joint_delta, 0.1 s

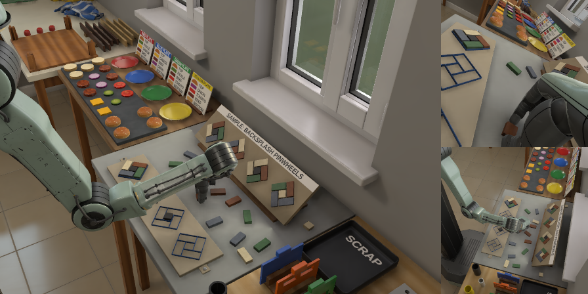R joints 18 15 98 40 -110 -72, 536 -20 18, -6 3 -100, 35 94 1, 9, tips 20 36 148, 21 76 149, 8 52 83, -13 50 74. Torso joints 669. Base. Camera 51 -879 930, 44 67 -60, 84 -53 1

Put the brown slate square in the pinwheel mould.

R501501507502493505498t500502500i500499500m500500500r500500500 B500500500
